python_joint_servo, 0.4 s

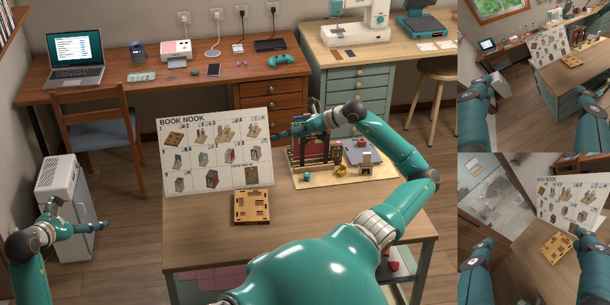R joints 27 80 28 118 -80 70 -60, 457 -315 1219, 70 52 -49, 34 -84 -41, 126, tips 0 -75 146, 12 74 147, -12 74 147. L joints 38 78 27 99 -68 82 -124, 464 361 1271, 62 -66 -43, -78 -56 -26, 126, tips 0 75 145, 12 -74 147, -12 -74 147. Torso joints 470. Base. Camera -591 535 2152, 69 -42 -59, -56 -83 -7
right.servo_j([0.467, 1.398, 0.486, 2.061, -1.393, 1.230, -1.040])
right.gripper.move(0.126)
right.move_thumb(0.000, -0.075, 0.146)
right.move_index(0.012, 0.074, 0.147)
right.move_middle(-0.012, 0.074, 0.147)
left.servo_j([0.665, 1.356, 0.473, 1.735, -1.195, 1.427, -2.158])
left.gripper.move(0.126)
left.move_thumb(0.000, 0.075, 0.145)
left.move_index(0.012, -0.074, 0.147)
left.move_middle(-0.012, -0.074, 0.147)
torso.move(0.470)
base.move(0.000, 0.000, 0.000)

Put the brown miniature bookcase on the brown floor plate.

right.servo_j([0.465, 1.396, 0.488, 2.060, -1.393, 1.231, -1.042])
left.servo_j([0.666, 1.356, 0.472, 1.736, -1.196, 1.426, -2.156])
base.move(-0.004, -0.020, 0.035)
